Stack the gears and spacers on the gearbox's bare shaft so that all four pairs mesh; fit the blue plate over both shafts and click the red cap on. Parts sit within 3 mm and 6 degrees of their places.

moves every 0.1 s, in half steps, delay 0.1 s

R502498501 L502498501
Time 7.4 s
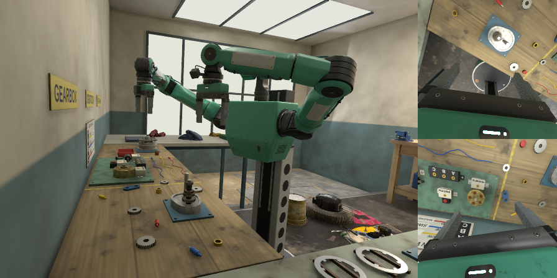C508 R425510530500600500566500425110e438469622 L502514448500600500434500575110e592474423

B501505494
B503517479
B507531461
B510542448
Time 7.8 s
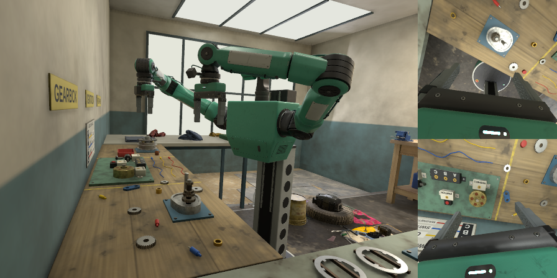C508 R425510534500600500563500422110e441469623 L499514448500600499437501578110e589474420

B511546443
B509543447
B507532459
B504517477
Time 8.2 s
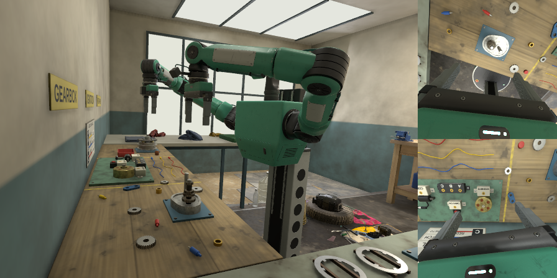C508 R430510540500600501550501413110e459469628 L490515444500600500450500587110e574474404

hold
hold
hold
hold
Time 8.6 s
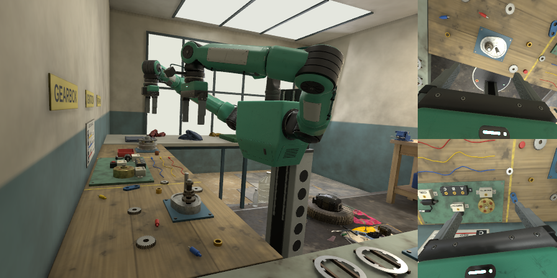C508 R430510543500600500548500412110e464469629 L487514445500600500452500588110e569474401

hold
hold
hold
hold
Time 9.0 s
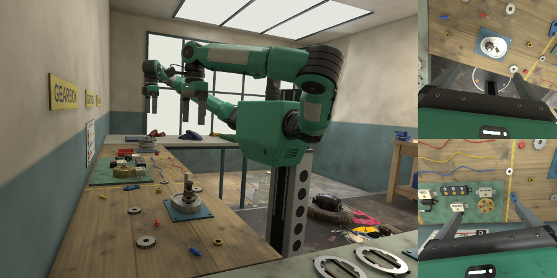C508 R430510542500600500548500412110e464469629 L488514445500600500452500588110e569474401

R508516494500504500460 L512502485500496500460
R517536489500508500460 L521504465500490500460
R521548482500520500460 L526506454500480500460
R522548480500530500478 L527506452500472500464
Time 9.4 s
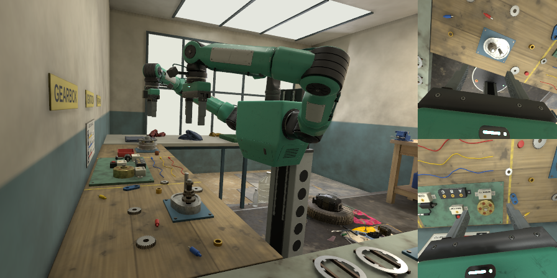C508 R432514541500600500545500411076e463470629 L489515441500600500449500586076e572475399

R521546482500536500500 L526506454500466500500
R520542486500536500500e496500488 L525506458500464500500
R520540486500536500500e496498486 L522504459500464500500
R520538486500536500500e494500485 L522504459500464500500e530502491
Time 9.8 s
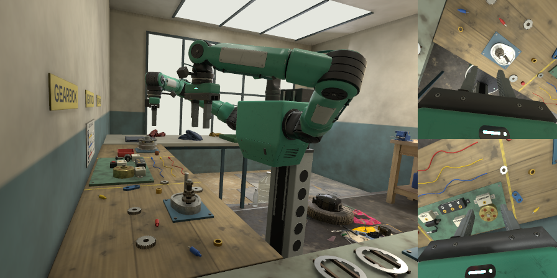C508 R436526536500600501519500402054e462471627 L495517430500600500428500569040e580477395

R518540483500536500500e493502485 L523504457500464500500
R518540485499536502500 L522504459500464500500
R520540486499536502500 L522504459498464499500
R518540485498536499500 L524504460498464499500
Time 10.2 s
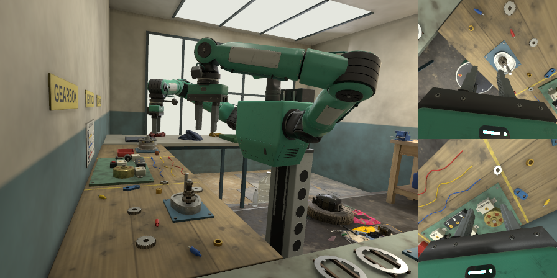C508 R439534533500600501495501400054e461471624 L499518422500600500414500550040e587478393

R518540485498536499500 L524504460500466500500
R518538485500536500500 L522506459500464500500
R518538485500536500500e494498475 L522506459500464500500
R517540487500536500500 L522504459500464500500
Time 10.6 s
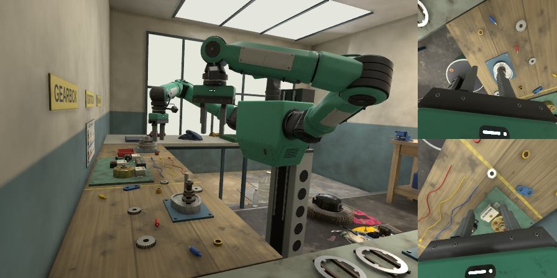C508 R443544529500600500465500406054e459472621 L504520412500600500402500522040e593480391

R517540489500536500500 L522504459500464500500
R517542489500536500500 L522506461500464500500e522504497
R515542488500536500500 L522506461500466500500
R515542488500536500500 L522506461498466499500
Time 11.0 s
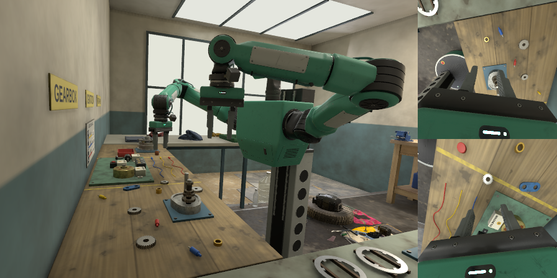C508 R447553526500600501441501419054e458472617 L508521402500600501400500495040e599482390

R515542488498536499500 L522508459498466499500
R514542490498536499500e493506472 L522508459500468500500
R513542492499536502500e493504472 L521506463500474500500
R514542490499536502500e487522476 L520506467500482500500
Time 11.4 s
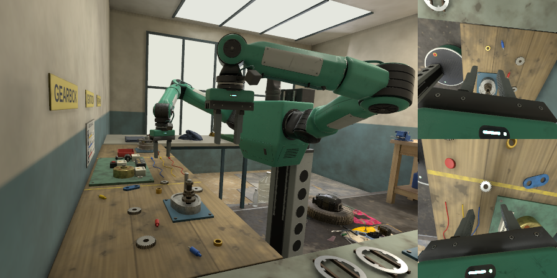C508 R449563523500600500422500438054e456474612 L513523393500600501404501471040e604484389

R513546492500536500500e483538482 L515506475
R511548491500534500500e484534480 L510504484498498499500
R511544491500526500500e487526476 L506500494
R511540493500516500500e491518478
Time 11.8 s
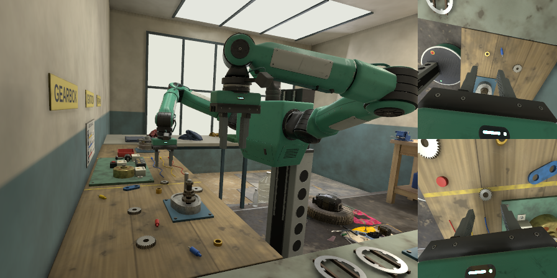C508 R452572521500600501409500458054e453479607 L515524388501600500406501466040e607486388

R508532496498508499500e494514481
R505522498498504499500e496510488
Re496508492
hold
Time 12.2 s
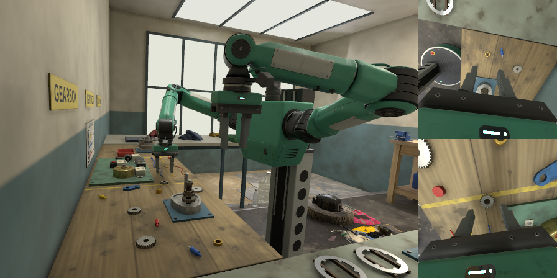C508 R453579520500600500406500465054e452482604 L515524388501600500406500466040e608486388

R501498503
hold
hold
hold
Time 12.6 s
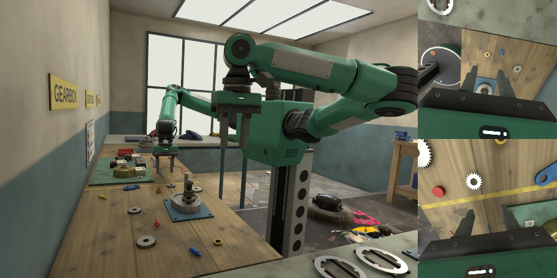C508 R453579520500600500406500465054e452482604 L515524388501600500406501466040e608486388

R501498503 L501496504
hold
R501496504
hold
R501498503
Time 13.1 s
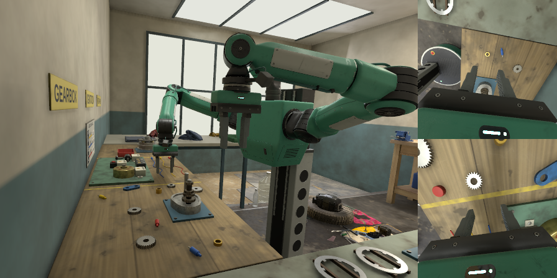C508 R453579520500600500406500465054e452482604 L515524388501600500406501466040e608486388

hold
R508502494
R520504479
R534506463501502503500
R544506452
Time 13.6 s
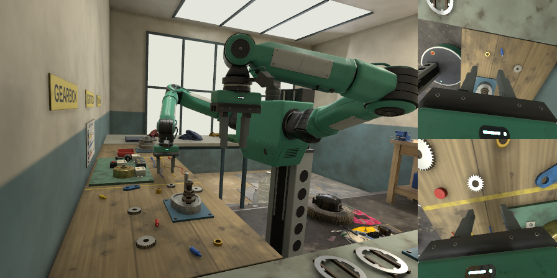C508 R455580518501600500406500465054e451482602 L515524388501600500406501466040e608486388

R541510455
R526518473
R511528491498502499500 L501496504
R504540501e496520482
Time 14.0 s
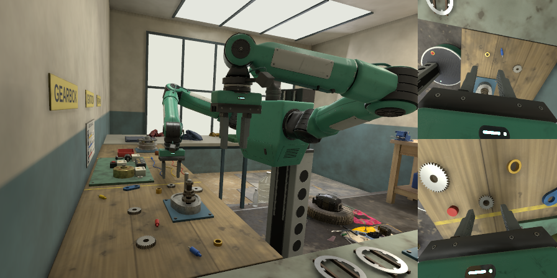C508 R462582509499600501406500466054e451483591 L515524388501600500406501466040e608486388

R501538503
R502528501
R499516502
hold
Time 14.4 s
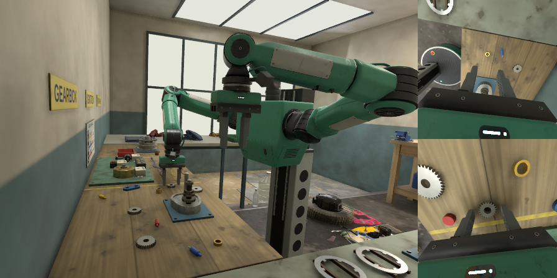C508 R463590508500600500406500467054e450486588 L515524388501600500406501466040e608486388

hold
R501498503500500500460
R501500503500500500460
R501500503500500500460
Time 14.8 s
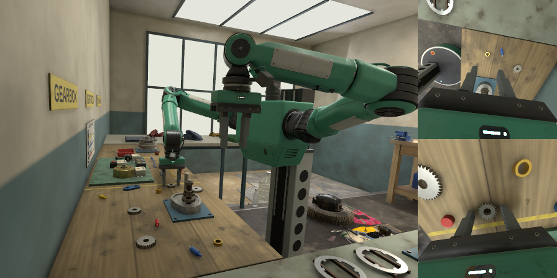C508 R463591509500600500406500467049e450487588 L515524388501600500406501466040e608486388

R501500503500500500490
R501496503500500500490
R502482501500500500490
R501462496
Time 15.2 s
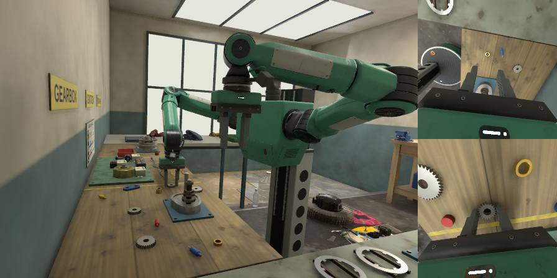C508 R463591509500600501406500467037e450487588 L515524388501600500406501466040e608486388

R508440482
R517426463
R523422446500498500500e517462462
R526424437
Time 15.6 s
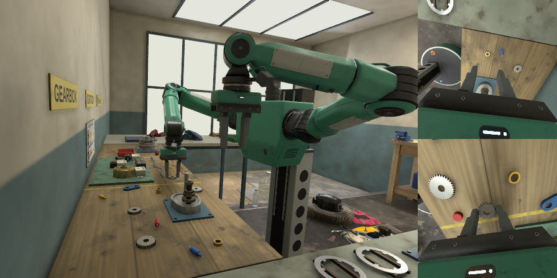C508 R465578503500600500406500467037e452482587 L515524388501600500406501466040e608486388

R527430433
R530434432
R529438427
R530444424
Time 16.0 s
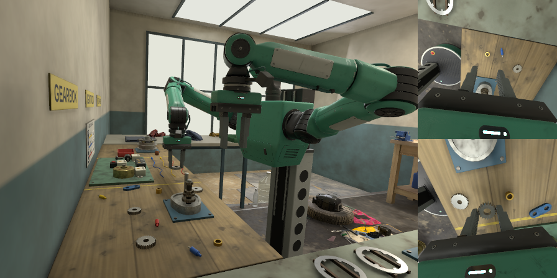C508 R471563487500600501406500466037e456475576 L515524388501600500406501466040e608486388

R534452419
R535458417e533490422
R532470418
R530480424497498501500
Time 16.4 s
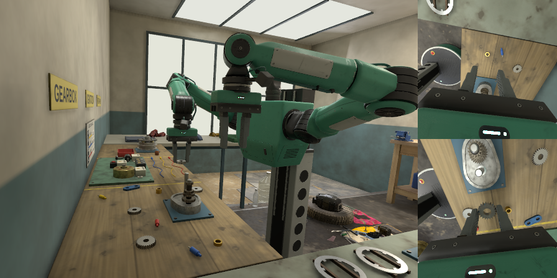C508 R478553469500600501406500466037e462472560 L515524388501600500406501466040e608486389

R524494441
R518504460
R511506474
R507504486
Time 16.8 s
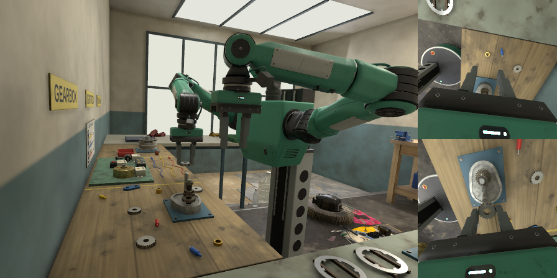C508 R483553457500600500406500466037e467474548 L515524388501600500406501466040e607486388

R504502495
hold
R501498503
hold
R501500503
R503508503500502500500
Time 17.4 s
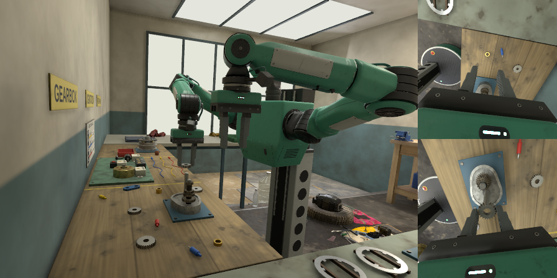C508 R483554455500600500406500466037e468475546 L515524388501600500406501466040e607486389

R506518502
R506520502
R503518503
R501514504
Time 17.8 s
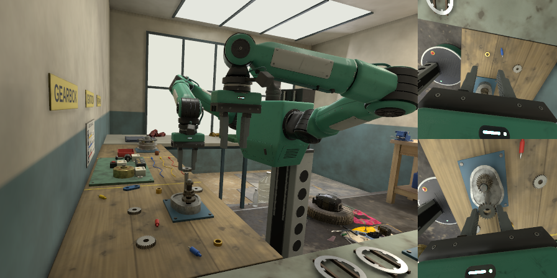C508 R484557455500600500406500466037e468476545 L515524388501600500406501466040e608486389

R501512504
R501514503
R501520503
R501530503
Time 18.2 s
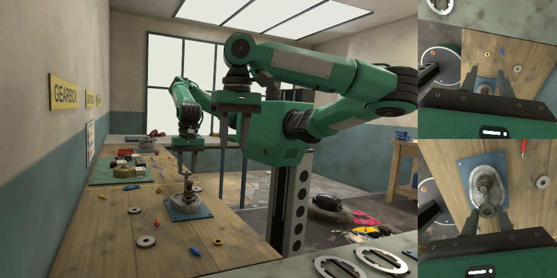C508 R484560455500600500406500466037e468478544 L515524388501600500406501466040e607486389

R501540503
R501548503e501522485
R501550503
R501546503
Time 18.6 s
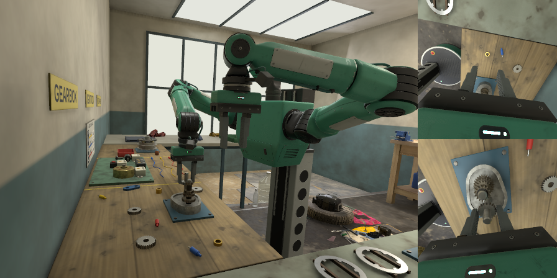C508 R484571455500600500406500466037e467482542 L515524388501600500406501466040e607486389

R501540504
R501530503500502500500
R501520503
R501516503
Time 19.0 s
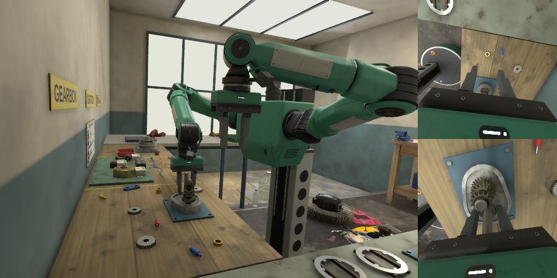C508 R484579455500600500406500467037e467486540 L515524388501600500406501466040e608486389

R501514503
hold
hold
hold
R501500503500500500513
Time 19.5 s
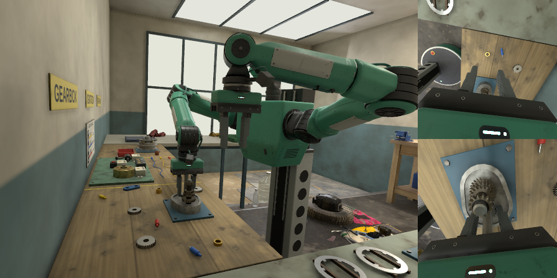C508 R484581455500600500406500467037e467488540 L515524388501600500406500466040e608486389

hold
hold
hold
R501490503 L501508504
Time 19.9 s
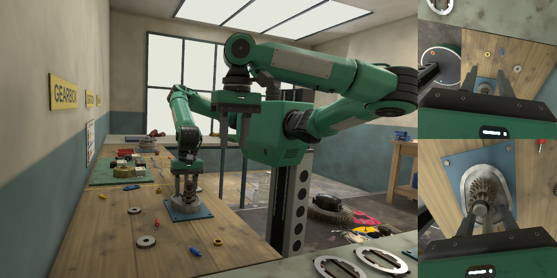C508 R484581455500600500406500467050e467488540 L515524388501600500406501466040e607486389

R501470503 L499526508
R499442502 L494550517
R501416504 L487572525499498502500e493516496
R498402506 L486588529
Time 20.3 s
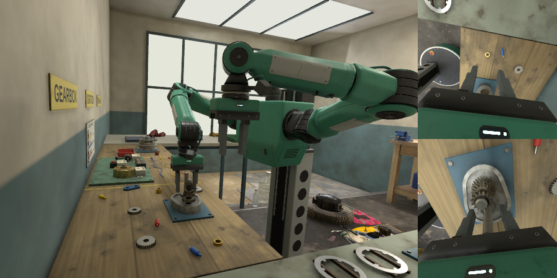C508 R484575455500600501406500467050e467485541 L515530389501600500406501466040e607488388

R496404507 L487594527
R481416519500506500500 L488598521
R459434541500514500500 L492600516
R440452558500524500500e481470561 L495600513e485526495
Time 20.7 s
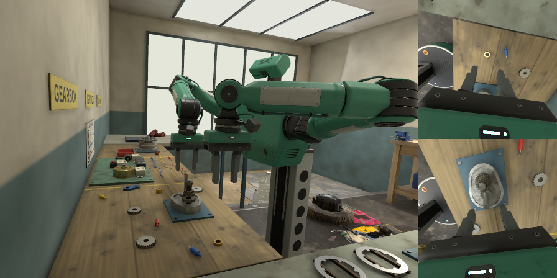C508 R482556457500600500405500469050e467475546 L512551394500600500406500465040e605493387

R431468565500532500500e481476563 L496596511e482524496
R428480568500534500500e478486564 L497582509e482524496
R428488568500534500500e479494562 L498564506e485520495
R428494568500536500500e479496561 L501542504
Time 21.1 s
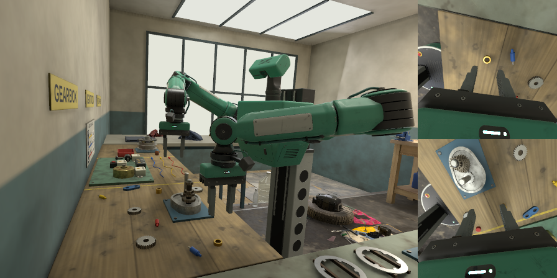C508 R468548470500600500401500489050e463469561 L511572396500600500406500465040e602499386

R429496566500536500500e482500557 L501526504
R428498568500536500500e483502556 L501514504
R428502568500536500500e486504554
R426502568500536500500
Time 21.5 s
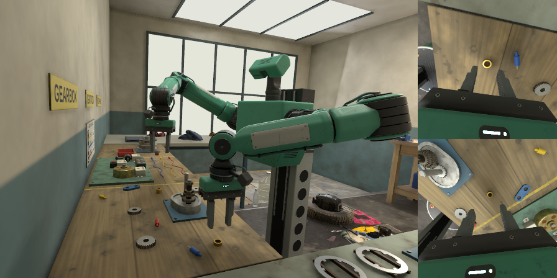C508 R452548484500600500401500516050e459468575 L511579397500600500406500465040e601501386

R428504568500534500500
R429504566500534500500
R428506568502536501500
R427506566502536501500
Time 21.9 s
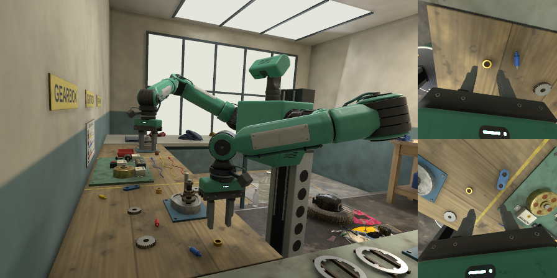C508 R436549498500600500409500541050e457470588 L511579397500600500406500465040e601501386

R427508566500536500500e495508534
R429508566499534502500e490522541
R431506567499530502500e485536544
R438508559500522500500
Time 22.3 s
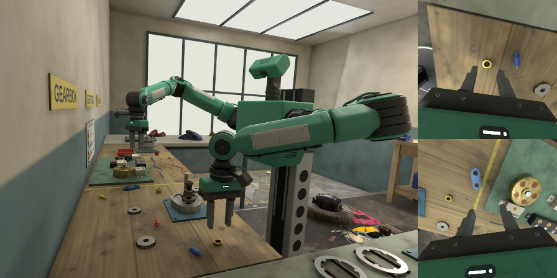C508 R422550511500600500421500562050e455472597 L510579397500600500406500465040e601501386

R453506545500512500500
R468502531
R480500521
R489500513 L502498501
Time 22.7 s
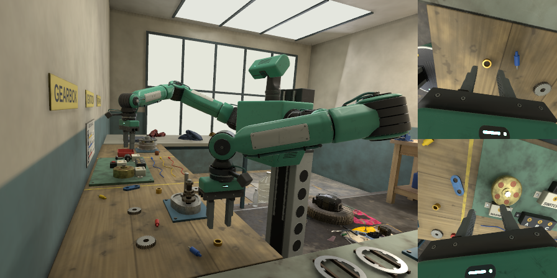C508 R410552522500600500431500572050e454477604 L510579397500600500406500465040e601501386

hold
hold
R502498501500502500500
hold
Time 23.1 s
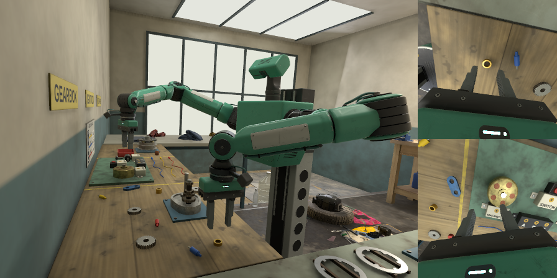C508 R408552524500600500431500572050e453478604 L510579397500600500406500465040e601501386

R502498501500500500500
hold
hold
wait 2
L501518504
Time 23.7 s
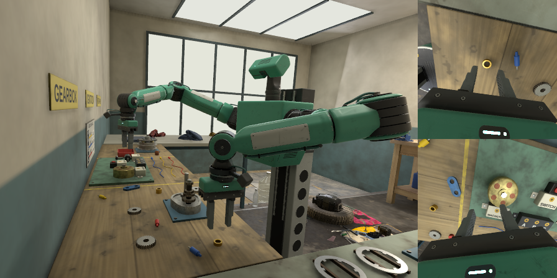C508 R408552524500600500431500572050e453478604 L510579397500600500406500465040e601501386

L500538506
R502498501 L501546504
L501544503
L503534503
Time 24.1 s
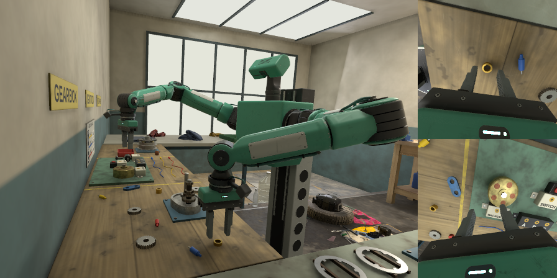C508 R408552524500600500431500572050e453477604 L510587397500600500406500465040e600503385

L503520503
L501508503
hold
hold
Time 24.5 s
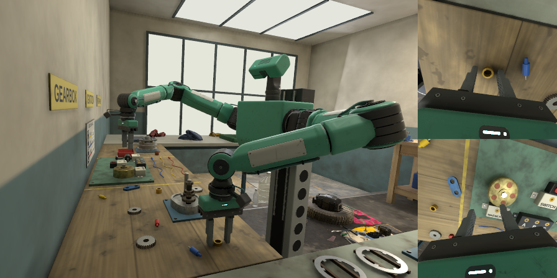C508 R408552523500600500431500572050e453477604 L511591398500600500406500465040e599505385

L499496502500500500460
hold
L501498503
hold
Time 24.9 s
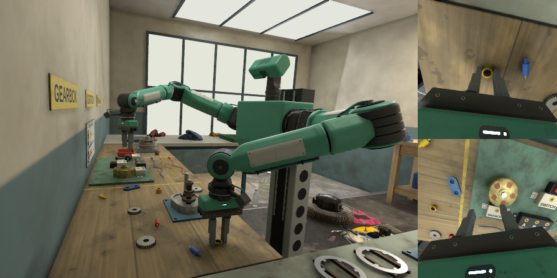C508 R408552524500600500431500572050e453477604 L510591398500600500406500465023e599505385

L501496503
L501478503
L497456508
L488434528e490474503
L479420548e479462506
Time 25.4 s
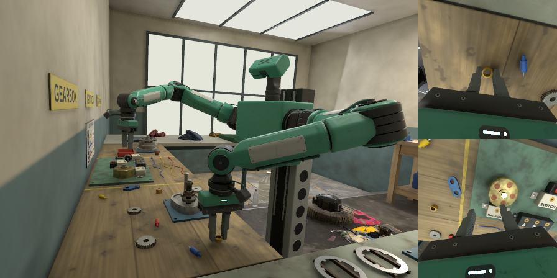C508 R408552523500600500431500572050e453477604 L510587398500600500406500465023e599504385

L472416562
L468420569
L465426577
L465432579
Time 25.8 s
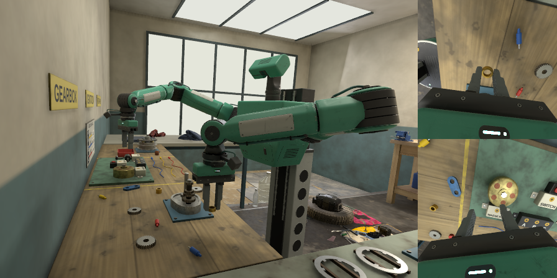C508 R408552524500600500431500572050e453477604 L505572408500600500406500465023e594496387

L463436583e439464519
L460442586e435464522
L459450589e430468527
L458458591e426470532
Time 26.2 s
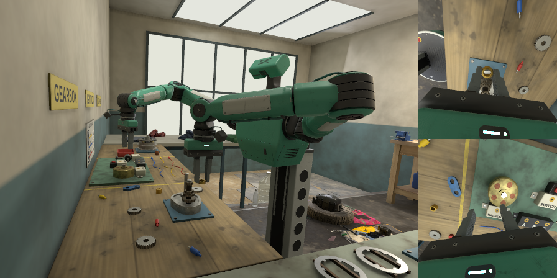C508 R408552524500600500431500572050e453477604 L496557428500600500406500465023e582489391

L458472593e420476536
L459486589e422482537
L467502571e437492531
L478512552
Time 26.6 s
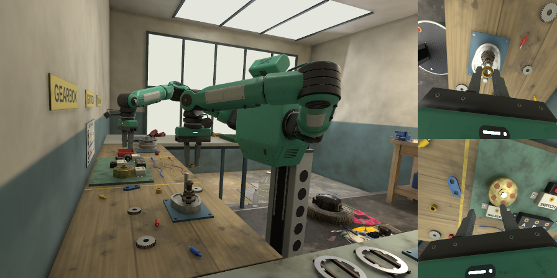C508 R408552524500600500431500572050e453477604 L487551447500600500406500465023e566483398

L487514532
L494510519
hold
L501500503
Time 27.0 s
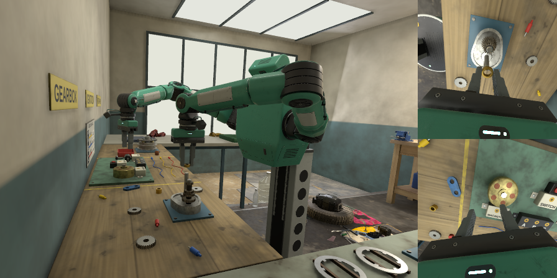C508 R408552524500600500431500572050e453477604 L483554455500600500406500465023e559483402

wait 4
L503498499
hold
hold
hold
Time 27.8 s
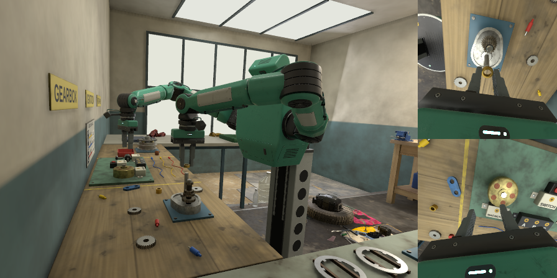C508 R408552524500600500431500572050e453477604 L483554456500600500406500465023e559483402

L503510503
L504522506
L503522503
L502516501
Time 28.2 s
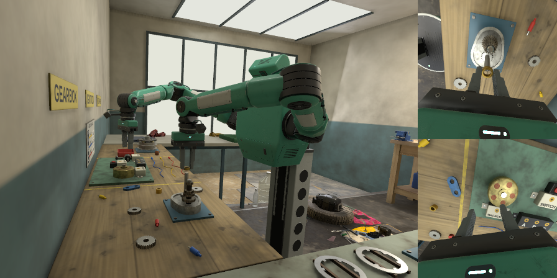C508 R408552524500600500431500572050e453477604 L484557456500600500406500465023e558484402

L504514501
L504514501
L502516501
L503522499
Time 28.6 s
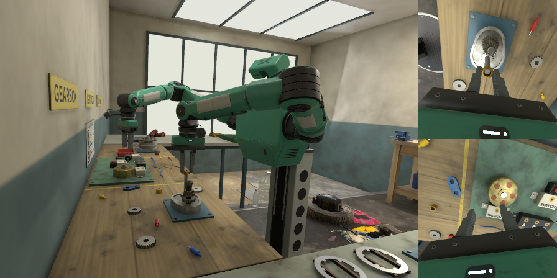C508 R408552524500600500431500572050e453477604 L484560456500600500406500465023e558486401

L503532499
L503542499
L503550499e487520502
L503550499
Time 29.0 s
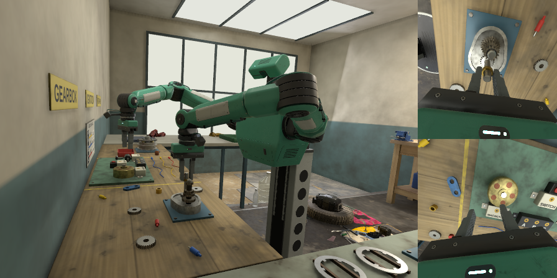C508 R408552524500600500431500572050e453477604 L484568456500600500406500465023e557490401

L503544499
L503538499
L503528499
L503518499
